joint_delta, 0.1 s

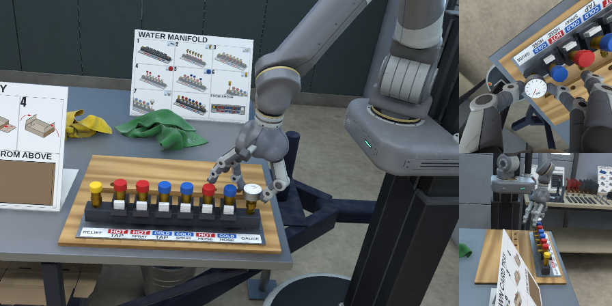R joints -51 24 -32 127 6 38 40, 452 146 123, 3 -5 -100, 75 -66 6, 39, tips 0 -32 176, 30 95 176, 0 30 178, -30 98 176. Torso joints 837. Camera 699 988 707, -18 -85 -49, -98 15 10

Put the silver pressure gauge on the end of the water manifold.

R502502502502504496499485t500509497i500500500m500485496r500500500
